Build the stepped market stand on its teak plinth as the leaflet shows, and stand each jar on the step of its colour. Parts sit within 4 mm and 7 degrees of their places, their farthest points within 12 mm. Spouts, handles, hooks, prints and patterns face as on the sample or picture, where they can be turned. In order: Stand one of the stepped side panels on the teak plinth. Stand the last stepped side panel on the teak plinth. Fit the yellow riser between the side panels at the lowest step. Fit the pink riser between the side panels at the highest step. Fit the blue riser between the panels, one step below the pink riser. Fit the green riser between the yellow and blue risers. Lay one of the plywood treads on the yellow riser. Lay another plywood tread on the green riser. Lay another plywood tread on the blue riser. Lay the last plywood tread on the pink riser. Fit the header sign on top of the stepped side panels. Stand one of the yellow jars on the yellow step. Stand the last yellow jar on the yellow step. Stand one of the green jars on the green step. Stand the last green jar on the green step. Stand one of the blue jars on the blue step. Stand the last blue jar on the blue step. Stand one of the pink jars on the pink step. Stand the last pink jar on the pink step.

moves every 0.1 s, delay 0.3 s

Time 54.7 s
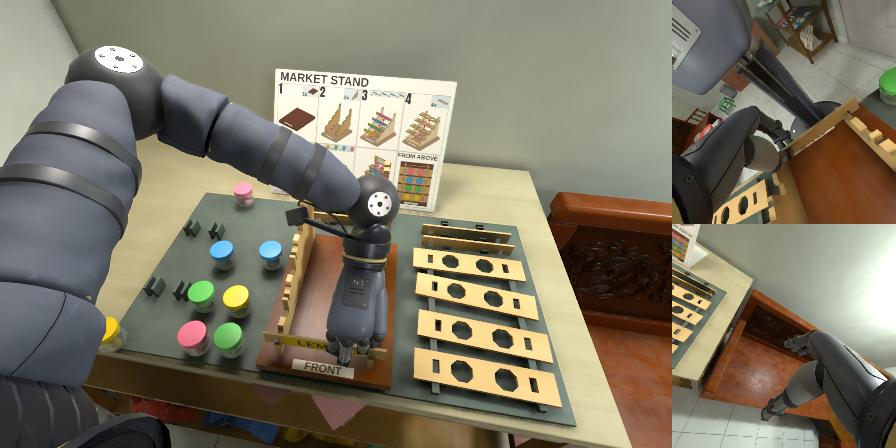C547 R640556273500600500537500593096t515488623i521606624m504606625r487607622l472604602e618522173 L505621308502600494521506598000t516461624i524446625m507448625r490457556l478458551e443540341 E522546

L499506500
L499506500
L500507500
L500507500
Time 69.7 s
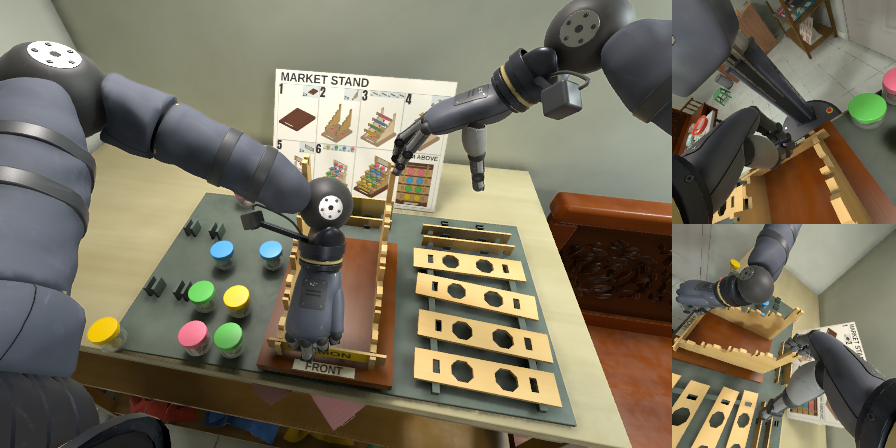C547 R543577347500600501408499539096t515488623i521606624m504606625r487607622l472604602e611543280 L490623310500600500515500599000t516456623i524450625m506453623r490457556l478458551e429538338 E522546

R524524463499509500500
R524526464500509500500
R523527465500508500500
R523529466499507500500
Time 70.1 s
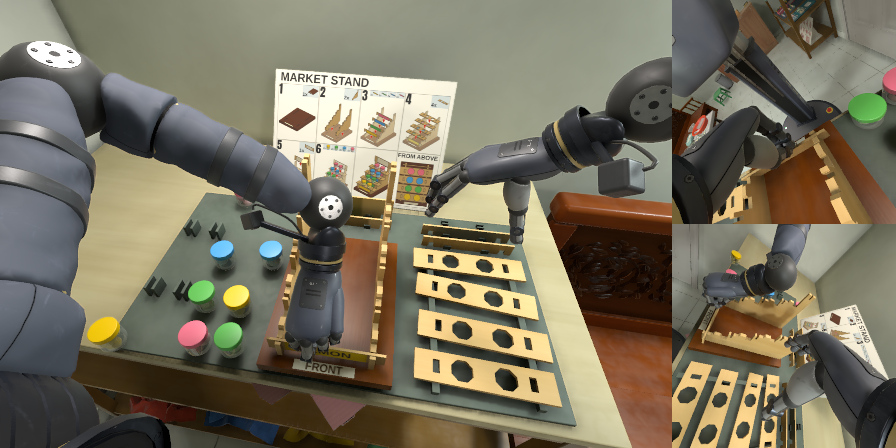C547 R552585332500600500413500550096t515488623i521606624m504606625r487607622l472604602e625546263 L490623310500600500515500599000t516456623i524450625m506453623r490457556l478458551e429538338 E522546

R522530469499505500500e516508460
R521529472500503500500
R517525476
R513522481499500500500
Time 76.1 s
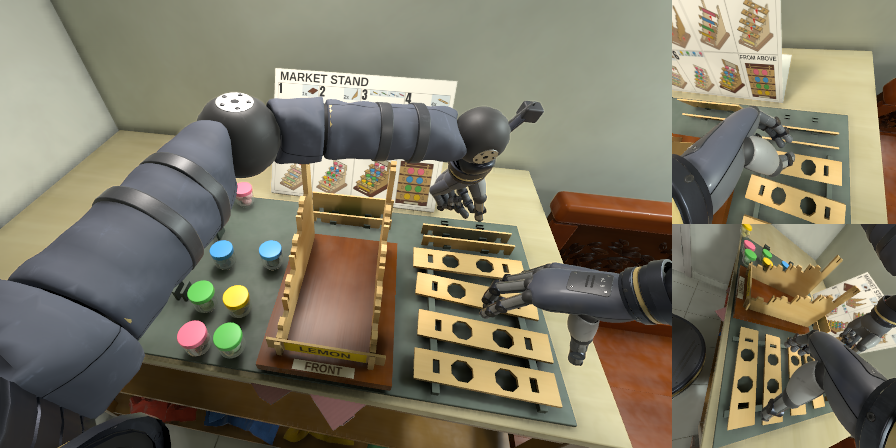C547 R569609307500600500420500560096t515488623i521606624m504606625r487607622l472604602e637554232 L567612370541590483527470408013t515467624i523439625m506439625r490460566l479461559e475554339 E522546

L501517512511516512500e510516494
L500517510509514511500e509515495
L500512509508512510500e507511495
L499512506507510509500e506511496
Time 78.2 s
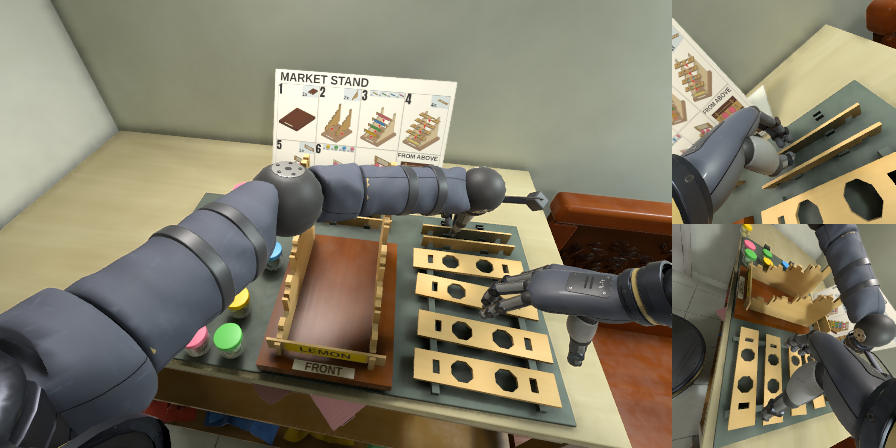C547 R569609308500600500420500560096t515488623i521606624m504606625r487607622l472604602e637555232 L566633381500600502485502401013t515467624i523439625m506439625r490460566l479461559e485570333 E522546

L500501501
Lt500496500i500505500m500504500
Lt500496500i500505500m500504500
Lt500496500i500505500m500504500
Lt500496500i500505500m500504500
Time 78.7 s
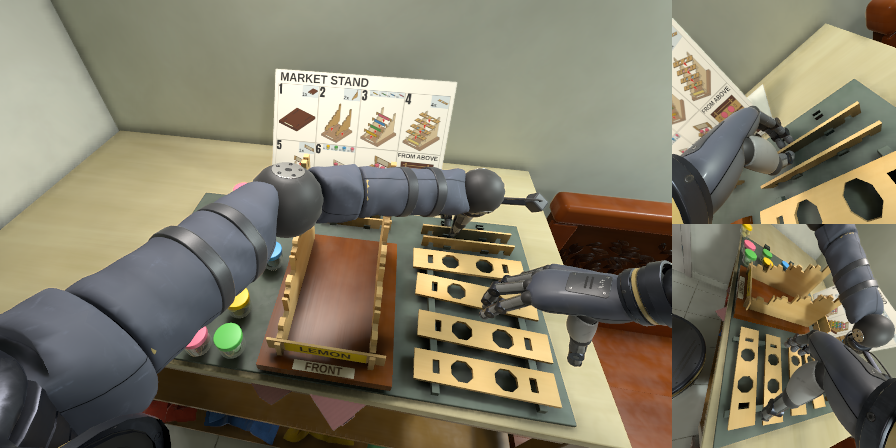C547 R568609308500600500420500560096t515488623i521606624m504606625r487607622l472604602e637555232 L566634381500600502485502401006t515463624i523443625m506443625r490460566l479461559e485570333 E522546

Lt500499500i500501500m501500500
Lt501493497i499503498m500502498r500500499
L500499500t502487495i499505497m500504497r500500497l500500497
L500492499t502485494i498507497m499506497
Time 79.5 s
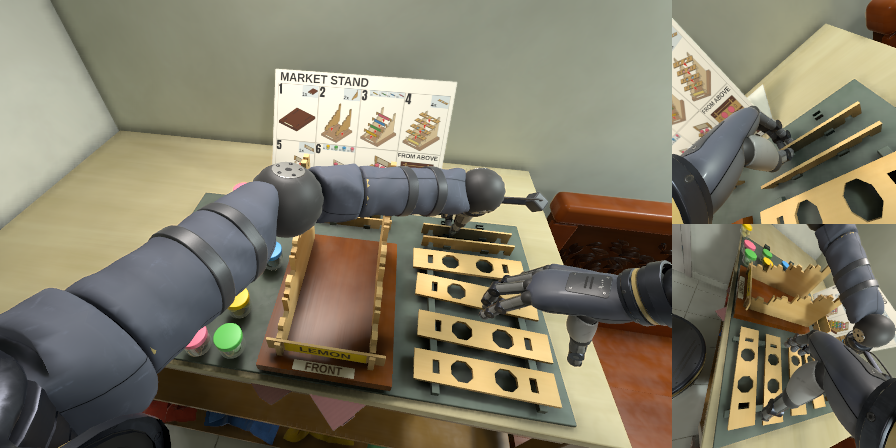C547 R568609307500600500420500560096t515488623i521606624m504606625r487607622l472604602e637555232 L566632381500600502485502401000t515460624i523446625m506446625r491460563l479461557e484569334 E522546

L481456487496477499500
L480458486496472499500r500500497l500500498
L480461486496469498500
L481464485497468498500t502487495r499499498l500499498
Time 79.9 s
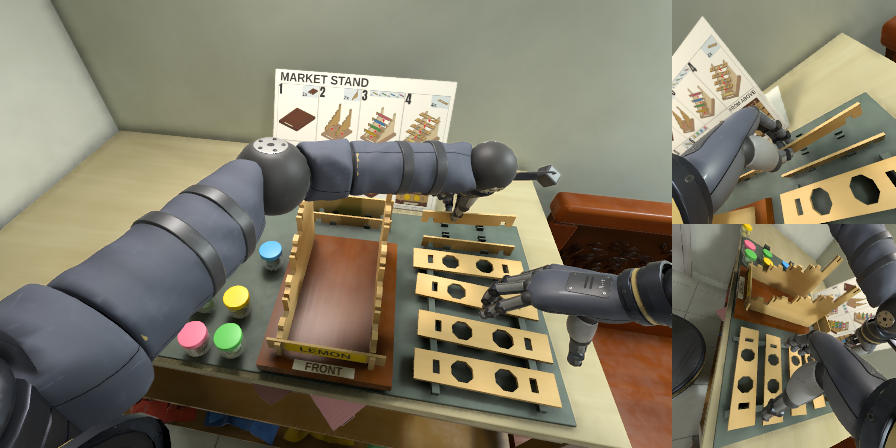C547 R569609307500600500420500560096t515488623i521606624m504606625r487607622l472604602e637555232 L561615378502600499502499400000t515460624i524446625m506446625r491460560l479459554e480560337 E522546

Re500500501 L480466485497468498500e503478499
L480467484497468497500e501470499
L479468484498467497500r500499499l500499499e500465498
L479470483498467498500e499464496
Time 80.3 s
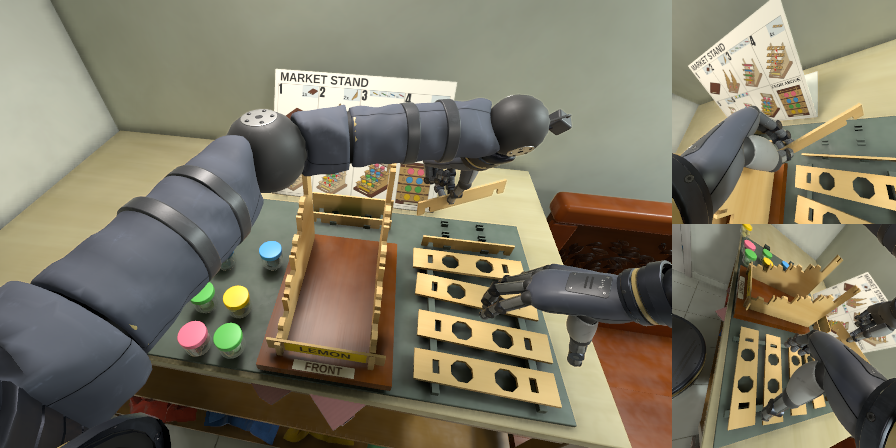C547 R569609308500600500420500560096t515488623i521606624m504606625r487607622l472604602e637555232 L553599371507600497545494411000t515460624i524446625m506446625r490460557l479459552e481551337 E522546

L478472482498467499500e497467495
L478473481498467499500r500498499e495463493
L477475480499467499500e493459491
L476476478499466499500e492460490
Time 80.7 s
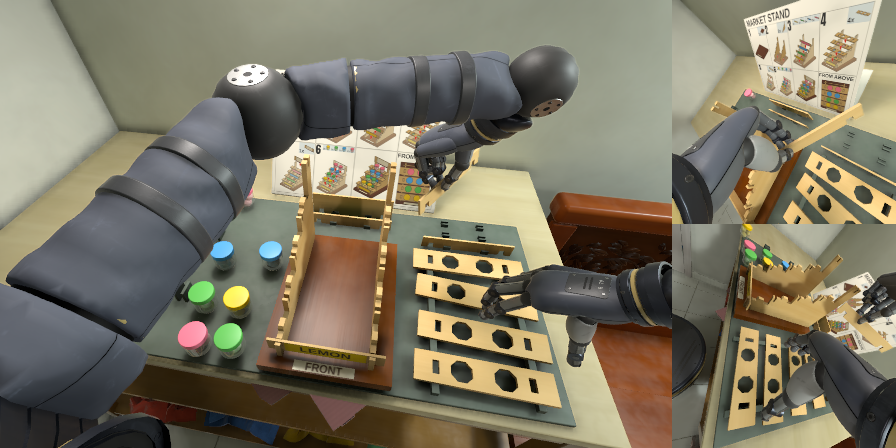C547 R569609308500600500420500560096t515488623i521606624m504606625r487607622l472604602e637555232 L544586364512599499581489442000t515460624i524446625m506445625r490459556l478458551e480537336 E522546

L476478477499466500500e490466490
L476482476499467500500e488471491
L475486475499467501500e484478494
L474491474498466501500e479487499
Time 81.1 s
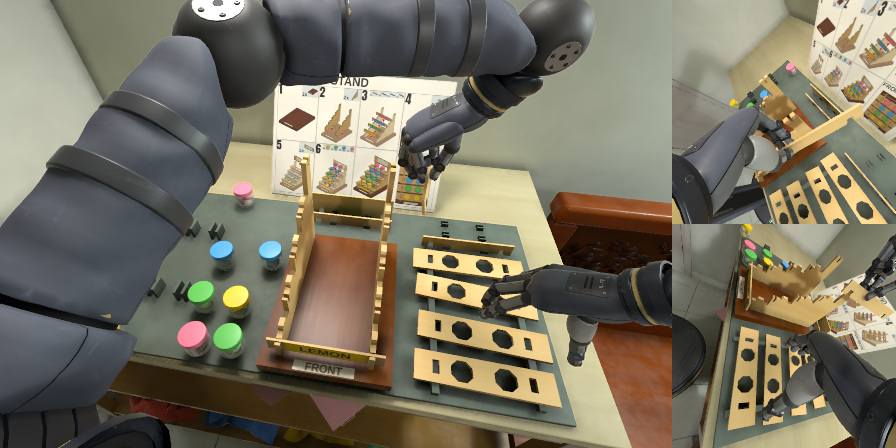C547 R569609308500600500420500560096t515488623i521606624m504606625r487607622l472604602e637555232 L533574354513599505599487493000t515460624i524446625m506445625r490457556l478458551e476521332 E522546

L474496472497467501500e476493503
L474504472497467501500e473496504
L475511472497467501500
L478519473496467501500
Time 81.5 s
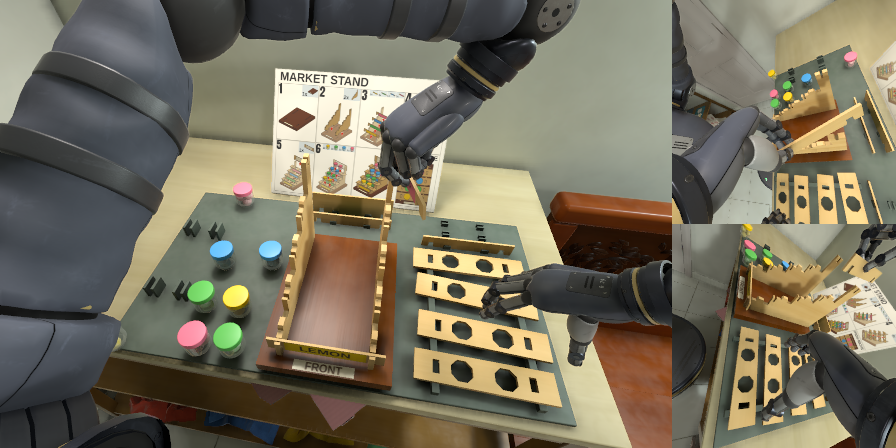C547 R568609308500600500420500560096t515488623i521606624m504606625r487607622l472604602e637555232 L523570345509599509593488534000t515460624i524446625m506445625r490457556l478458551e467514331 E522546

L481525475496467501500
L483532478495467501500
L486536481495468500500
L489542484496471499500e474515506
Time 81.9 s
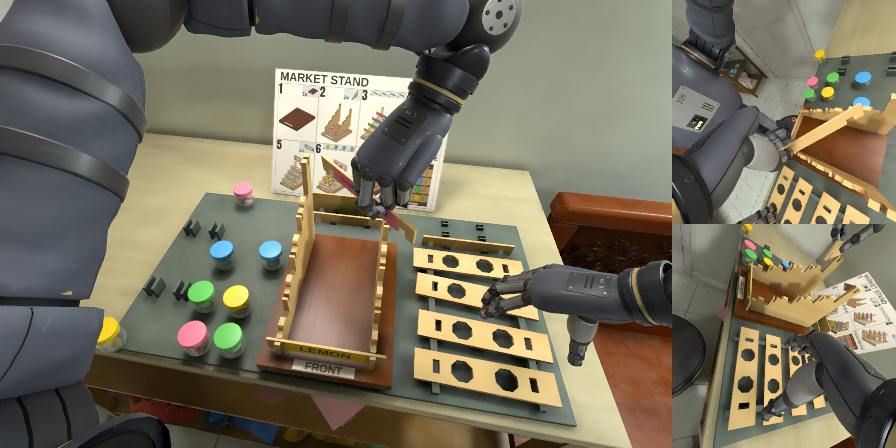C547 R569609308500600500420500560096t515488623i521606624m504606625r487607622l472604602e637555232 L512577331503600508562492578000t515460624i524446625m506445625r490457556l478458551e454515333 E522546

L491544487497475499500
L494541490497482499500
L497536494498490499500
L499528498499496500500
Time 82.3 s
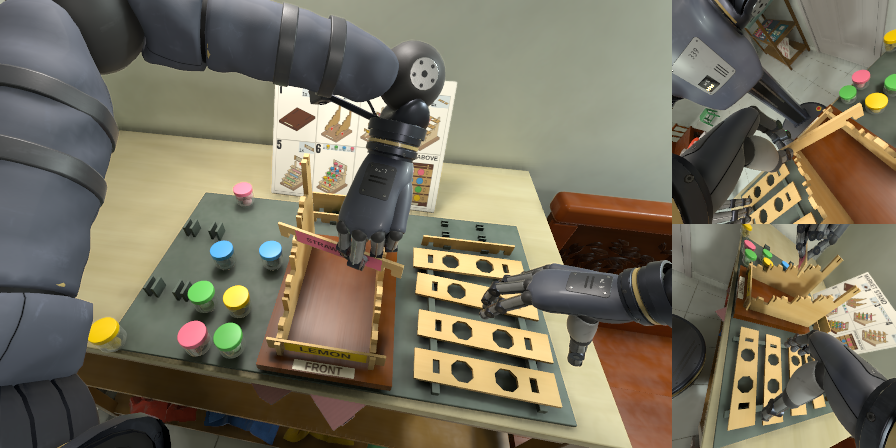C547 R569609307500600500420500560096t515488623i521606624m504606625r487607622l472604602e637555232 L507594324501600503524497597000t515460624i524446625m506445625r490457556l478458551e444521336 E522546

L499520499
L500510500
hold
hold
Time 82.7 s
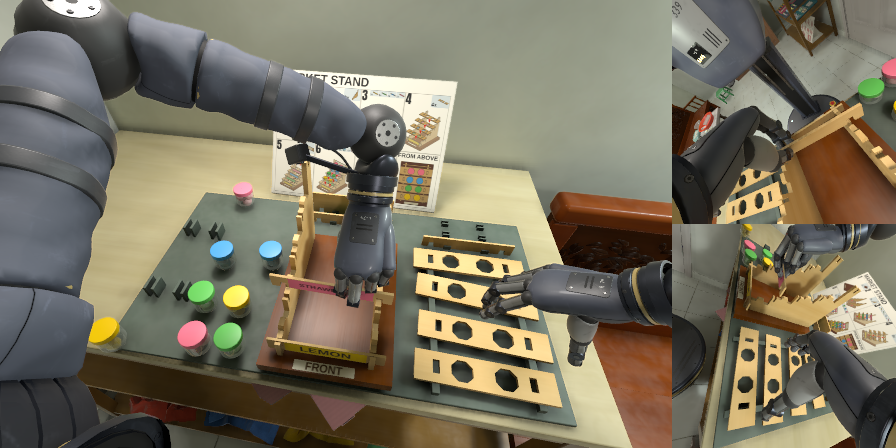C547 R569609307500600500420500560096t515488623i521606624m504606625r487607622l472604602e637555232 L506606322500600501515499599000t515460624i524446625m506445625r490457556l478458551e443528338 E522546

hold
hold
L500493503
L500485507
L501478515499499499500
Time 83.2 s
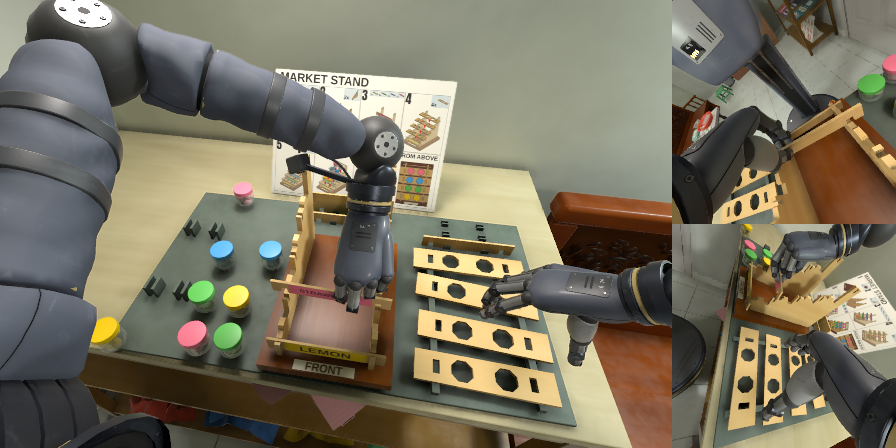C547 R569609308500600500420500560096t515488623i521606624m504606625r487607622l472604602e637555232 L506608322501600501515499599000t515460624i524446625m506445625r490457556l478458551e443528338 E522546

L502473523498499499500
L504470533497498500500
L506471540496498501500
L507477541495498502500
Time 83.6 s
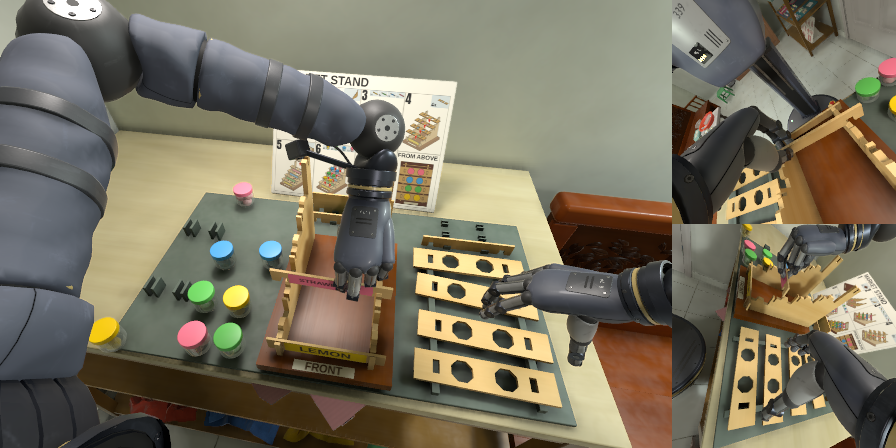C547 R568609308500600500420500560096t515488623i521606624m504606625r487607622l472604602e637555232 L507601327502600500514499599000t515460624i524446625m506445625r490457556l478458551e441526337 E522546

L508484539496499502500e525503502
L507491532e524503502
L506497524500500501500t503488496i498508497
L503504514
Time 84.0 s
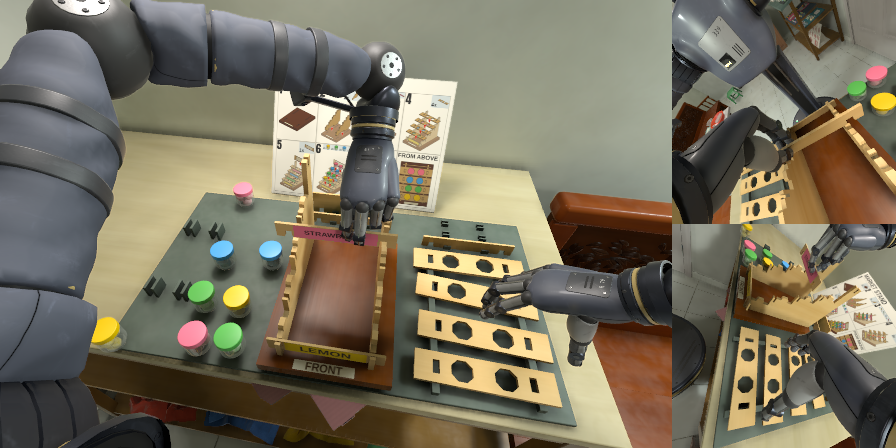C547 R568609307500600500420500560096t515488623i521606624m504606625r487607622l472604602e637555232 L509589343500600494511506599000t515460624i524446625m506445625r490457556l478458551e449527338 E522546

L501508506
hold
hold
hold
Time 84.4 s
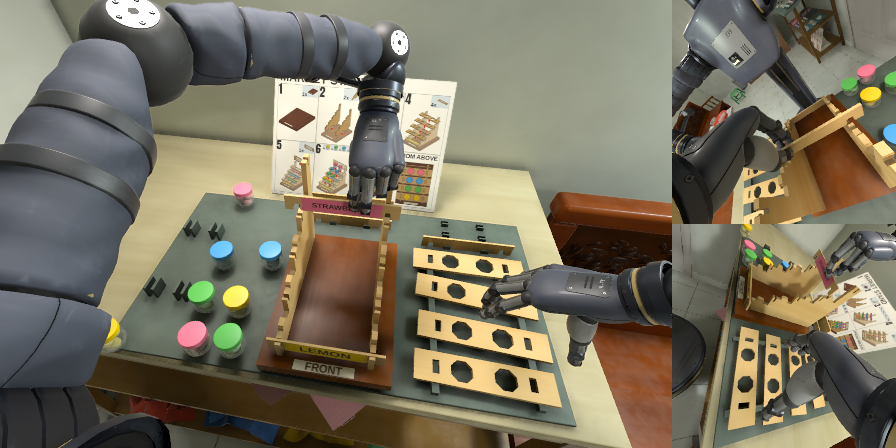C547 R568609308500600500420500560096t515488623i521606624m504606625r487607622l472604602e637555232 L511590352499600493511507599000t515461624i524447625m506446625r490457556l478458551e454529339 E522546

L500500500
hold
L501502500
L502504499
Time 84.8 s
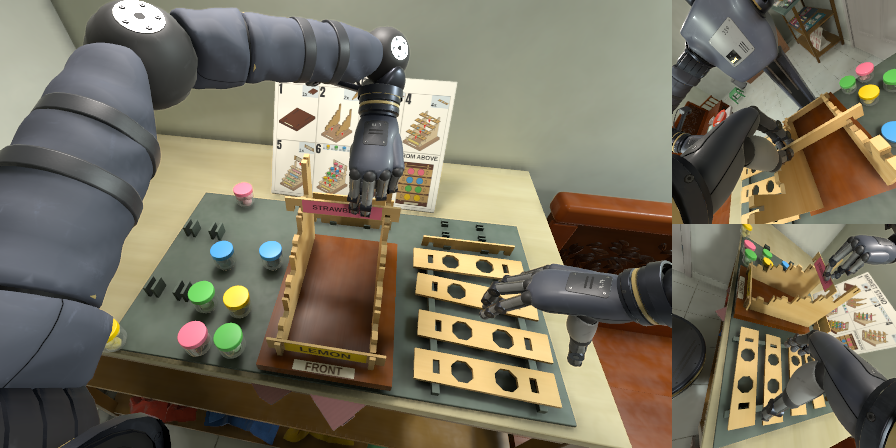C547 R568609308500600500420500560096t515488623i521606624m504606625r487607622l472604602e637555232 L511590353499600493511507599000t515461624i524447625m506446625r490457556l478458551e454529339 E522546

L501506499
L500508500
L500508500
L500507500
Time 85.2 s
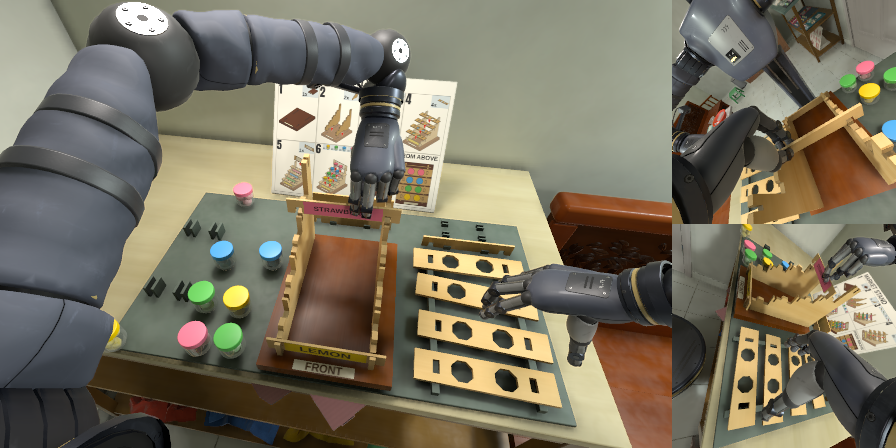C547 R568609308500600500420500560096t515488623i521606624m504606625r487607622l472604602e637555232 L512592352499600493511507599000t515461624i524447625m506446625r490457556l478458551e455530339 E522546

L500505500
hold
hold
hold
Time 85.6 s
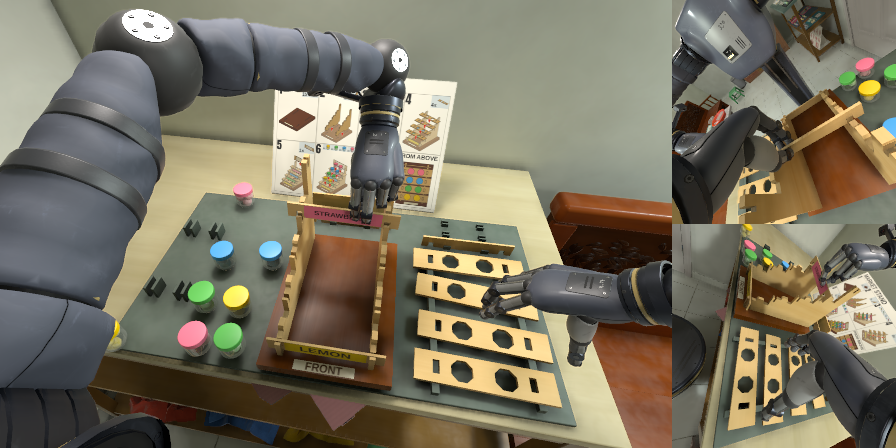C547 R569609308500600500420500560096t515488623i521606624m504606625r487607622l472604602e637555232 L512594352499600493511507599000t515461624i524447625m506446625r490457556l478458551e455532339 E522546

L499502500500501498500
L499503500500501497500
L499504500
L500505500500500499500
L500506500
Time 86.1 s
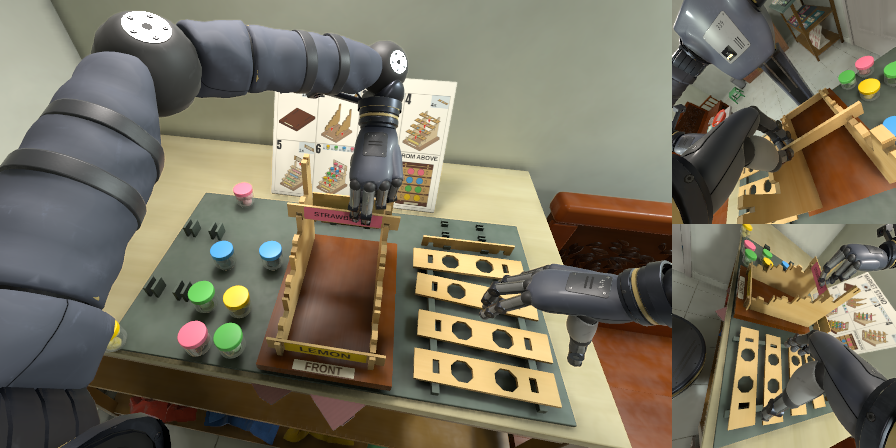C547 R569609308500600500420500560096t515488623i521606624m504606625r487607622l472604602e637555232 L511595352502600493512507599000t515461624i524447625m506446625r490457556l478458551e454532340 E522546

L500506500
L499507500
L499507500
L500507501
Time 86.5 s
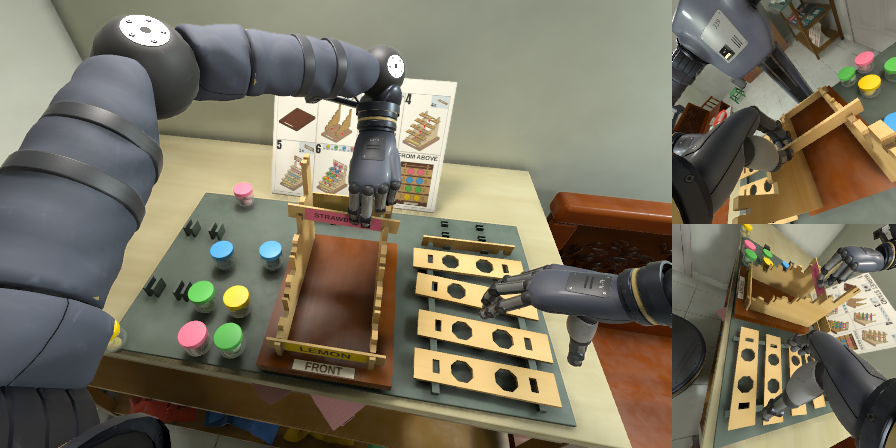C547 R568609308500600500420500560096t515488623i521606624m504606625r487607622l472604602e637555232 L512597352502600493512506599000t515461624i524447625m506446625r490457556l478458551e454533340 E522546

L500506501
L500506500
L499505500
hold
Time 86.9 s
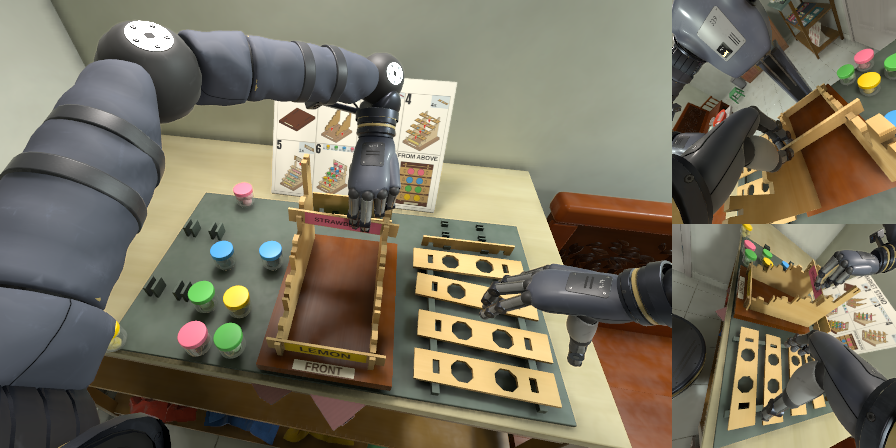C547 R569609308500600500420500560096t515488623i521606624m504606625r487607622l472604602e637555232 L512599353502600493512507599000t515461624i524447625m506446625r490457556l478458551e454534340 E522546

hold
L500503500t501487496
hold
Lt501485494i498509496m500507497
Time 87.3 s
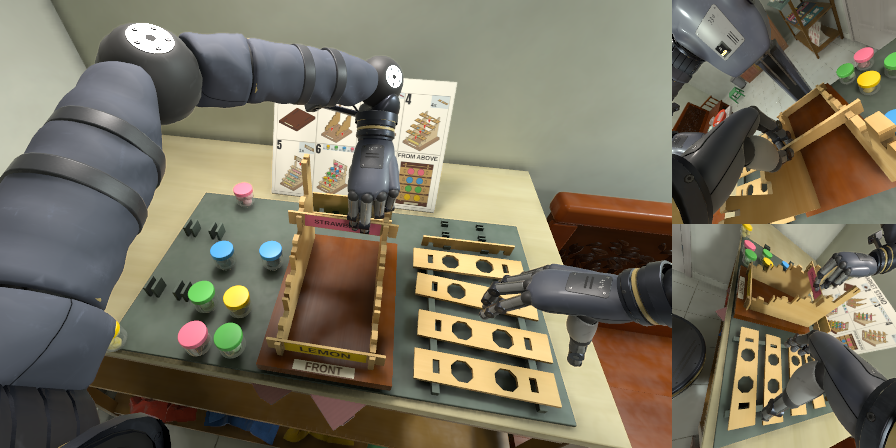C547 R569609308500600500420500560096t515488623i521606624m504606625r487607622l472604602e637555232 L511600353502600493512506599000t515461624i524447625m506446625r490457556l478458551e454534340 E522546

Lt502482493i497510496m500508496
L500501500
hold
L501501500499499499500
L501502500
L501503500500500498500
L501504500500500497500
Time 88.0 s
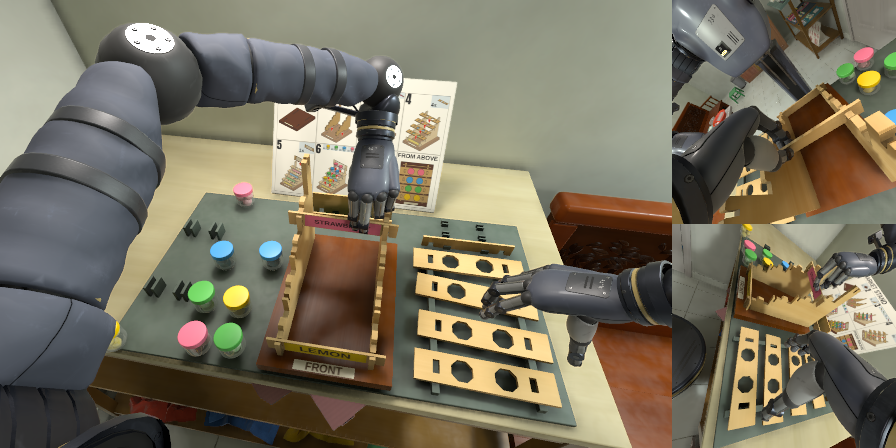C547 R569609308500600500420500560096t515488623i521606624m504606625r487607622l472604602e637555232 L512600352503600493512507599000t515460624i523447625m507446624r490457556l478458551e454535340 E522546

L501504500
hold
L501504500
hold
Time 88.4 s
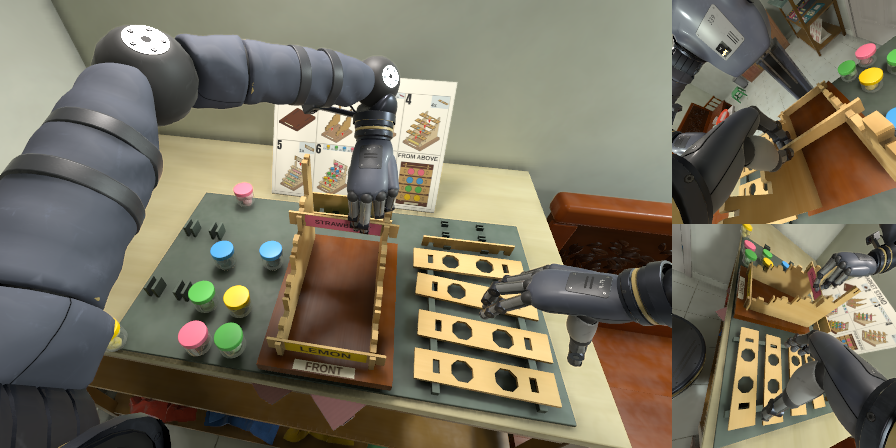C547 R569609308500600500420500560096t515488623i521606624m504606625r487607622l472604602e638555233 L512600353506600493512506599000t516460624i523447625m507446624r490457556l478458551e453535341 E522546

hold
L501502500t500491497i499505498m499504498
L501500500t500499500i500500501m500501500
Lt500501500i500498500m500499500
Lt500503500i500498500m500497500
Lt500504499i500497499m500496499
Lt500505500i500494500m500495500r500501502l500501501
Lr500503503l501502505
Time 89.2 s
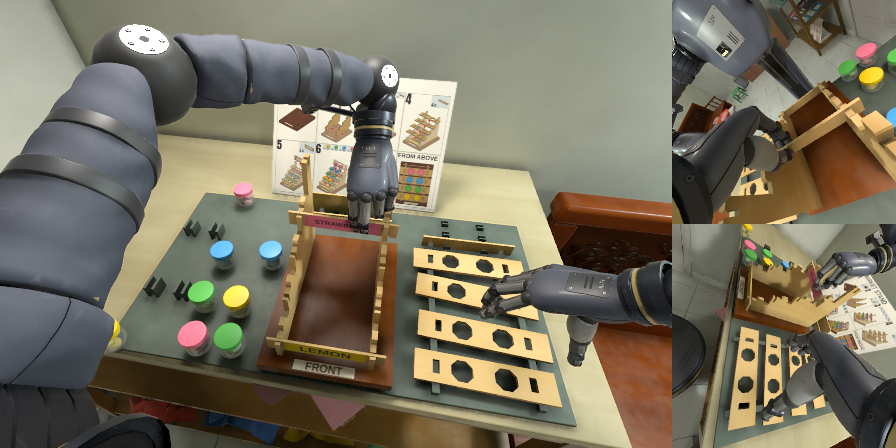C547 R568609308500600500420500560096t515488623i521606624m504606625r487607622l472604602e637555232 L512600352506600493512507599003t515463624i523445626m507444625r490457556l478458551e452535340 E522546

L500499500r500502506l500501503
L499491500i501499500r500501504l500502505
L499481500l500500503
L500482500m499500501r500500502
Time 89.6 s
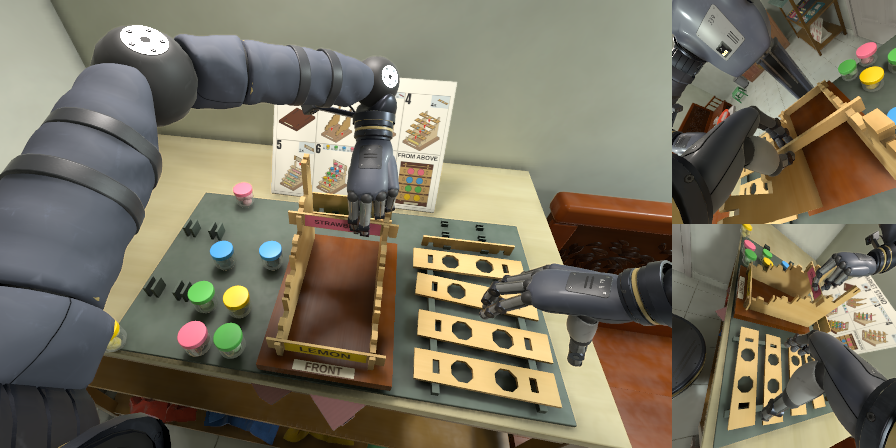C547 R569609308500600500420500560096t515488623i521606624m504606625r487607622l472604602e637555232 L512600352506600493512507599013t515467624i523439626m507439625r490460559l478459554e452535340 E522546

Lr500500502l500500502
L500499500r500500502
Lr500500502
Lt500498500i500502500m500502500r500500503l501501501
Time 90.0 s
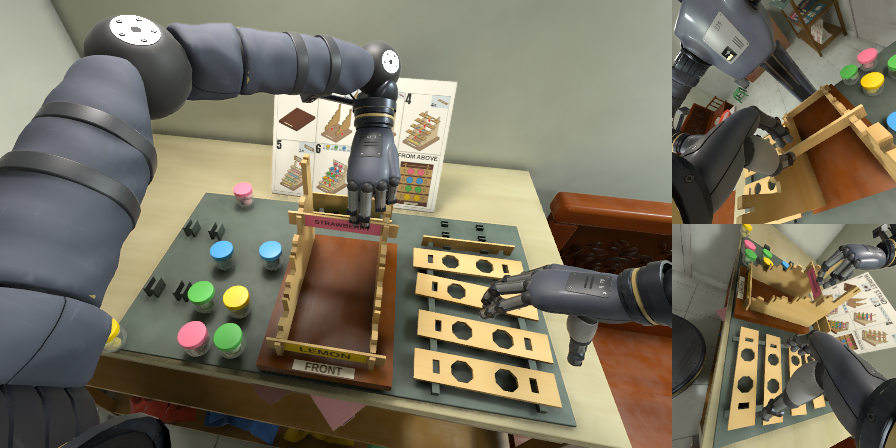C547 R569609308500600500420500560096t515488623i521606624m504606625r487607622l472604602e637555232 L512594352506600493512507599013t515467624i524439626m506439625r490460562l478460557e452532340 E522546

L491500501502500500500t500495500i500506500m500506500
L480500502503501501500e483492497
L472500503504502501500t500495500i500506500m500506500
L471500503505502501500t500495500i500506500m500506500
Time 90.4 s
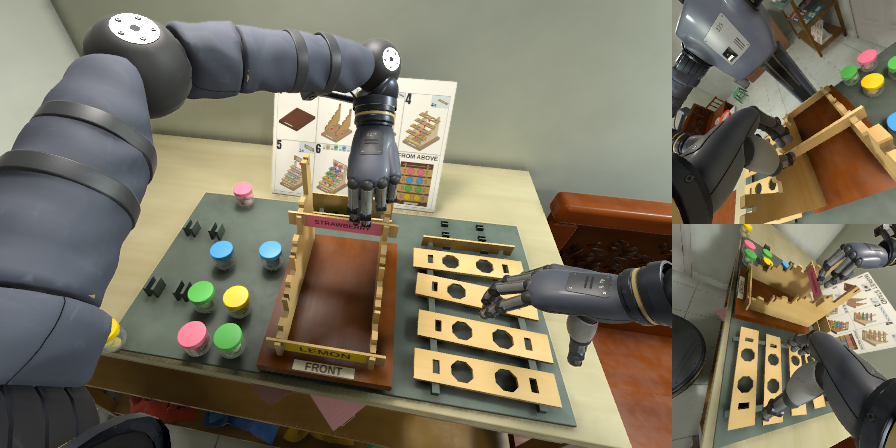C547 R568609307500600500420500560096t515488623i521606624m504606625r487607622l472604602e637555232 L511594352506600493512507599011t515467624i524440626m506440626r490460565l478461559e450532339 E522546

L480500503t500495500
L492500501501501501500t500498500i499502499m500502499
L499502500t500494498i499504498m500503498r500500499
L501504500t501488495i498506497m500506496r500500497l500499498
